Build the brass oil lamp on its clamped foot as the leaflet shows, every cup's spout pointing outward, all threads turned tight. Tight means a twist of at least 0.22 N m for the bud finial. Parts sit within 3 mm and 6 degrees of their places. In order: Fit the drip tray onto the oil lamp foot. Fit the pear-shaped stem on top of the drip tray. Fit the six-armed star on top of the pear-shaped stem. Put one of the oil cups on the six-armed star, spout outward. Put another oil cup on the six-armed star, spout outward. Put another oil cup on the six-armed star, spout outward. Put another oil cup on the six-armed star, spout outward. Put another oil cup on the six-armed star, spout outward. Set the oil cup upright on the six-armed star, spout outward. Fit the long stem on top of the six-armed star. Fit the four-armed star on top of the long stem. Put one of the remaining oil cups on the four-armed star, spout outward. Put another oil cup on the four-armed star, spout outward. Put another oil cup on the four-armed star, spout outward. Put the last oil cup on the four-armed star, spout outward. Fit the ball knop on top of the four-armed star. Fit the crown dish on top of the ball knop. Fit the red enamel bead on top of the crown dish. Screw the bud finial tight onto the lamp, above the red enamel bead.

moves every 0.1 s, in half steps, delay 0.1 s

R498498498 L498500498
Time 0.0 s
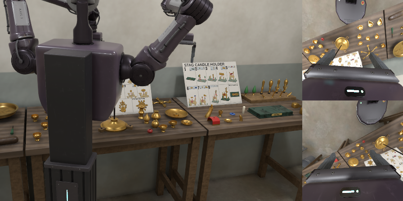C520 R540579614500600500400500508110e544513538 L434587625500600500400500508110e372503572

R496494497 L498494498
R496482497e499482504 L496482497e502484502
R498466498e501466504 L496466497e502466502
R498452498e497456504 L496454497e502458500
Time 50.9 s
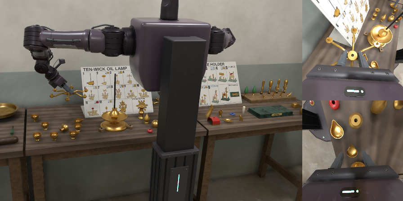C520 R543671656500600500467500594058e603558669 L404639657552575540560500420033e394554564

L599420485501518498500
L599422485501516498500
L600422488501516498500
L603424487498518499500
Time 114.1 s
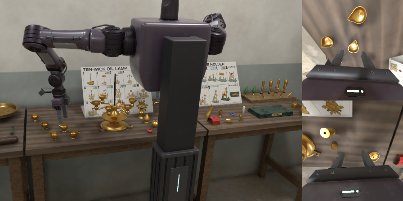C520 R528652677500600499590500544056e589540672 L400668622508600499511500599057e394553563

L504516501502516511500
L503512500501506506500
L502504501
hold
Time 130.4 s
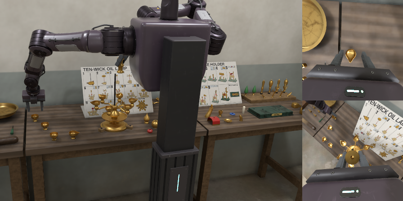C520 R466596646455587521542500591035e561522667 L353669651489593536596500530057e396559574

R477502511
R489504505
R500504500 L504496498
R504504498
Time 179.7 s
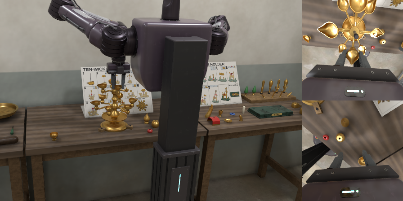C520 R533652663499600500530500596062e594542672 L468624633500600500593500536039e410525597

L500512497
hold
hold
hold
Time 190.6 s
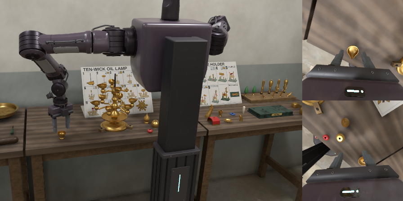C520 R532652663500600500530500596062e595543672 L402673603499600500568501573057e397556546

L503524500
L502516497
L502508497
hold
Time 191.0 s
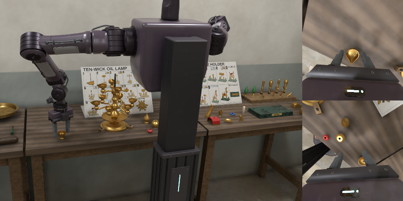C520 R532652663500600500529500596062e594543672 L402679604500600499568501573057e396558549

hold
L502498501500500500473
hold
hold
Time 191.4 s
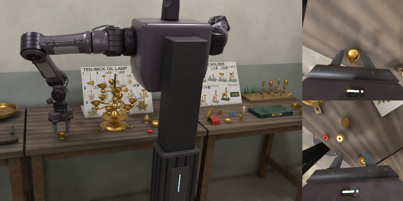C520 R532652663500600500530500596062e595543672 L402679604500600499568500573057e396558549

hold
hold
hold
hold
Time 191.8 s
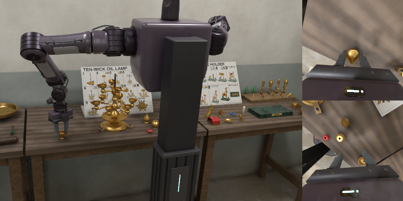C520 R532652663500600500530500596062e595543672 L402679604500600499568500573039e396558550

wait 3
L506482499
L512460501502498501500
L526436504502492501500
L545416506500488500500
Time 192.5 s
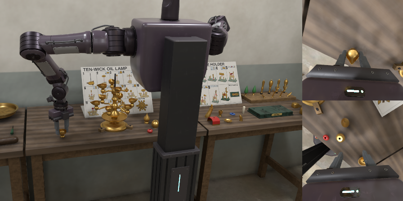C520 R532652663500600500529500596062e595543672 L403675604500600500567500574039e396557547

L562402510498484499500
L574398517498480499500
L581398521497480500500
L586402525499478502500
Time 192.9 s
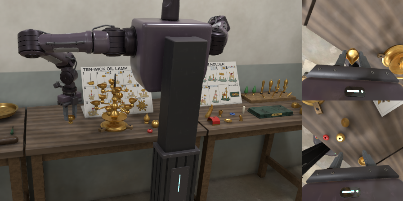C520 R532652663500600500530500596062e595543672 L416655606500600500558500581039e397554542

Re497498500 L588406531500476500500e489484563
L590408535498478499500e489470583
L590410540498478499500e495448603
L591418541498476499500e507426611
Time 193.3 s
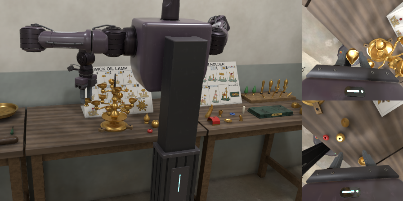C520 R532652663500600500530500596062e594542672 L434634613499600500544500590039e395551554

L592424547498472499500e525404616
L599430554498470499500e545386619
L599444564500466500500e566390617
L598460573500462500500e574422613
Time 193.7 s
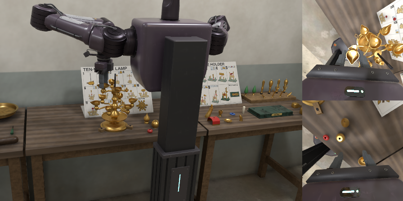C520 R532652663500600500530500596062e594542672 L454617624500600500524500597039e400530578

L591486585500454497500e574468613
L580512594500450497500e572498609
L561528590501452498500
L544532576503458500500
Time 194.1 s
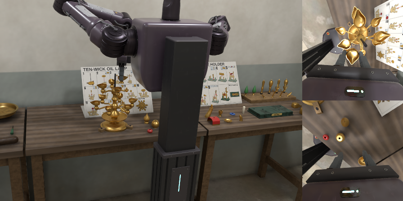C520 R533652663499600500530500596062e594542672 L473614643500600499490501600039e416520603

L527526554503470500500
L515518533503482500500
L507510515503490500500
L502504504
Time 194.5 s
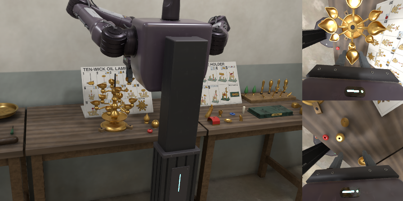C520 R533652663499600500529500596062e594542672 L480620656500600500467500594039e425525614

hold
hold
hold
hold
L498498496
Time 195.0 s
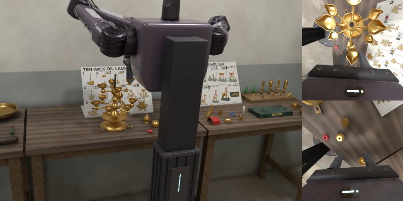C520 R533652663499600500530500596062e594542672 L481620657500600500466500594039e425525614

L496498495
hold
hold
hold
hold
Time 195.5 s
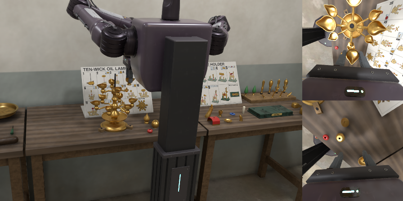C520 R533652663499600500530500596062e594542672 L480620656500600500466500594039e425525614

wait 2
L491502489
L482504480
L484506481
L491508486
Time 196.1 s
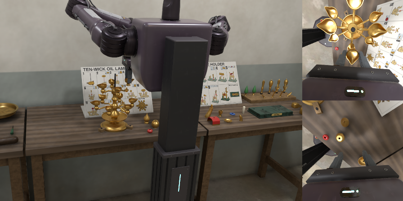C520 R533652663499600500529500596062e594542672 L478621655500600500466500594039e423526613

L496510492
L500508497
L501508498
L501510496
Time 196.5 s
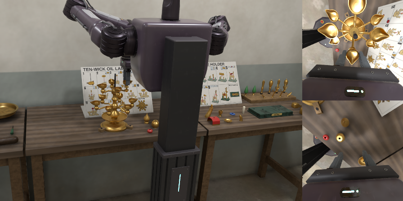C520 R533652663499600500530500596062e594542672 L477623653500600500466500594039e422527612

L501512496
L500512497
hold
hold
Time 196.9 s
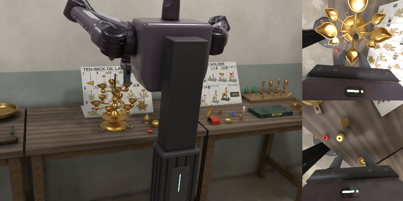C520 R533652663499600500530500596062e594542672 L477626653500600500466500594039e422528613

hold
L500500497500500500510
L500500497500500500509
hold
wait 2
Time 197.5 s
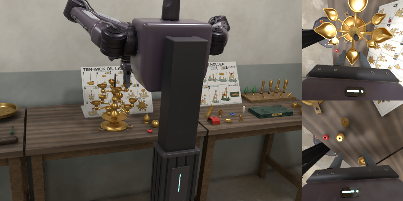C520 R533652663499600500530500596062e594542672 L477626653500600500466500594047e422528613

hold
R495502494500498503500 L500490497
R488510489503496510500 L500474497e504482495
R475520480504494518500 L490464493500498500500
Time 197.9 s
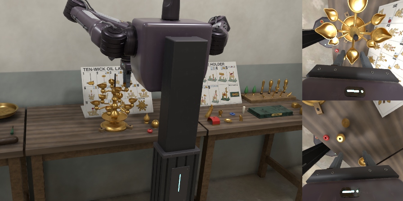C520 R532653663498600500528501596062e594543672 L477625653500600500466500594048e422528613

R461532469507490527500 L472464485500494500500
R452540463510488534500e536560491 L442472475500490500500
R450542464510486534500e539572486 L411480463500484500500
R461540469507490527500e528562485 L391486456500480500500
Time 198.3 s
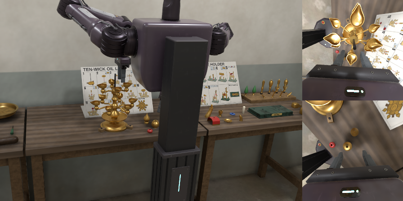C520 R523661657477597505521500598062e599551671 L468618649500600500460500592048e417524605

R477538481503494517500e518548488 L379492455500478500500
R490528493501498508500e514536491 L376504457498478499500
R497512498e506518495 L376512460500476500500
Re501504498 L379524462499476502500
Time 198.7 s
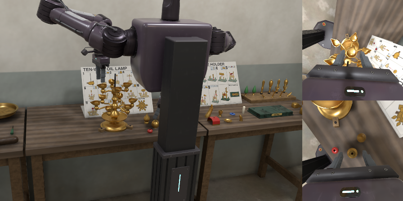C520 R519668653466594506517500599062e604562668 L441618640501600500445500584048e403528583

L382536465499474502500
L385546469499474502500
L386556470500474503500
L394558473500476503500e493528465
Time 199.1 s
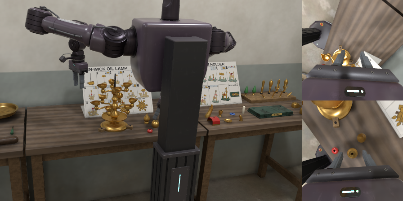C520 R519668653466594506517500599062e604562668 L415627633501600500430501571048e397536566

L409552476500478503500e497518480
L428540483502482501500e499514492
L452528488502486501500e498520496
L473514493e498516499
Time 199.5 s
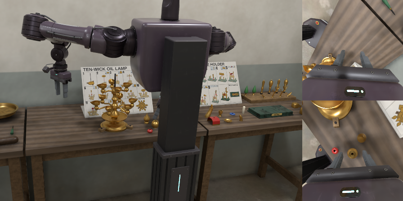C520 R518668653466594506517500599062e604562668 L396638628501600500420501560048e396542559

L491504496499498502500e499504504
hold
hold
hold
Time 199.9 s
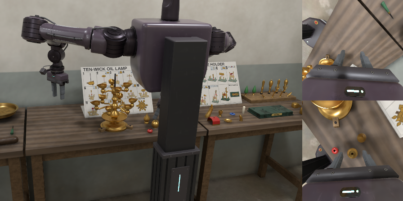C520 R519668653466594506517500599062e604563668 L393639628500600500419500558048e395544559

hold
hold
L506498499
hold
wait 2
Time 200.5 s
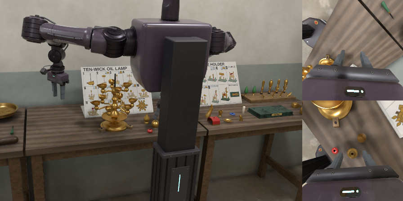C520 R518668653466594506517500599062e604563668 L394639628500600500419500558048e395544559

L503498500
hold
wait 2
R501510498
R502522497
